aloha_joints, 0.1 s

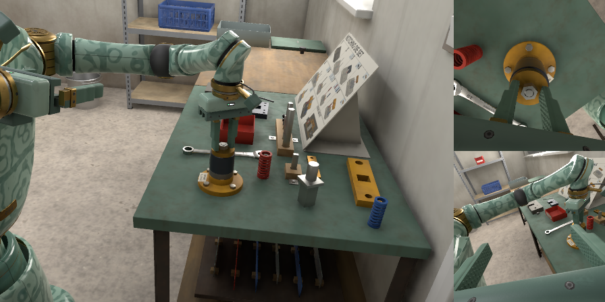R joints 65 31 -3 137 -105 94 -24, 397 -91 316, 11 97 -21, 99 -12 -3, 110. L joints 101 28 -67 81 135 -141 -129, 611 178 111, 0 1 -100, -80 -60 -1, 29. Torso joints 172. Base. Camera 743 -623 535, -13 87 -48, 98 19 7
[1.760, 0.496, -1.163, 1.410, 2.359, -2.460, -2.254, 0.26, 1.143, 0.536, -0.056, 2.383, -1.825, 1.636, -0.414, 1.00, 0.172, 0.000, 0.000, 0.000]

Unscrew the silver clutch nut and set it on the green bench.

[1.760, 0.495, -1.161, 1.409, 2.359, -2.461, -2.258, 0.26, 1.144, 0.536, -0.056, 2.383, -1.825, 1.636, -0.413, 1.00, 0.172, 0.000, 0.000, 0.000]
